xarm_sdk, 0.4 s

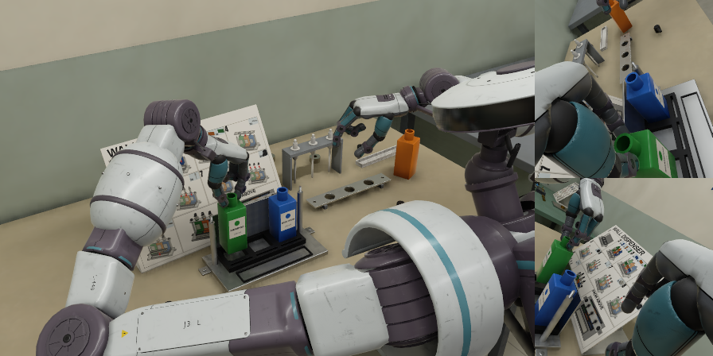R 661 -78 1013, 20 43 -88, 36 80 48, 25, tips 21 26 153, 22 89 155, 8 54 93. L 635 250 981, 1 0 -100, -36 93 0, 7, tips 22 -39 153, 24 -79 154, 9 -56 79. Base. Camera -361 625 1671, 77 -36 -52, -44 -90 -2
right.set_servo_cartesian([661.1, -77.8, 1012.8, 151.4, 0.2, 155.6])
right.set_gripper_position(179)
right.move_thumb(21.4, 26.2, 153.2)
right.move_index(22.2, 89.2, 154.9)
right.move_middle(8.5, 54.3, 92.7)
left.set_servo_cartesian([634.9, 250.4, 980.9, -179.8, 0.3, -158.6])
left.set_gripper_position(53)
left.move_thumb(22.2, -39.4, 152.9)
left.move_index(23.6, -79.0, 154.4)
left.move_middle(8.8, -55.5, 78.7)
base.move(0.0, 0.0, 0.0)

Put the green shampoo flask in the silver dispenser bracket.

right.set_servo_cartesian([661.0, -77.7, 1012.9, 151.4, 0.2, 155.6])
right.set_gripper_position(181)
right.move_thumb(21.3, 25.6, 153.2)
right.move_index(22.7, 89.2, 154.9)
right.move_middle(8.8, 54.2, 92.1)
left.set_servo_cartesian([633.6, 252.6, 972.6, -179.1, -0.3, -158.1])
left.set_gripper_position(0)
left.move_thumb(24.2, -52.4, 149.0)
left.move_index(25.4, -66.5, 150.7)
left.move_middle(8.8, -54.7, 79.4)
base.move(0.0, 0.2, 0.0)
